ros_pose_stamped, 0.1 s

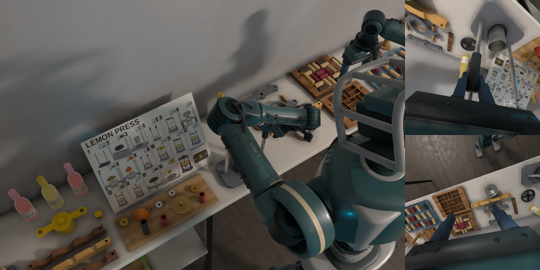R 399 -361 331, 0 0 -100, 9 100 0, 82. L 431 -25 230, 64 19 -74, -28 96 0, 23. Base. Camera -160 587 1321, 50 -30 -81, -53 -85 -1
right_pose: {position: {x: 0.3991, y: -0.3614, z: 0.3314}, orientation: {x: -0.047, y: -0.999, z: 0.000, w: 0.001}}
right_gripper: {position: 0.0820}
left_pose: {position: {x: 0.4307, y: -0.0247, z: 0.2304}, orientation: {x: -0.133, y: 0.924, z: 0.053, w: 0.354}}
left_gripper: {position: 0.0233}
base: {forward: 0.0000, left: 0.0000, turn_left: 0.000}

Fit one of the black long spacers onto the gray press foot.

right_pose: {position: {x: 0.3990, y: -0.3615, z: 0.3312}, orientation: {x: -0.047, y: -0.999, z: 0.000, w: 0.001}}
left_pose: {position: {x: 0.4307, y: -0.0247, z: 0.1964}, orientation: {x: -0.133, y: 0.924, z: 0.053, w: 0.354}}
left_gripper: {position: 0.0123}
base: {forward: 0.0000, left: 0.0002, turn_left: 0.000}
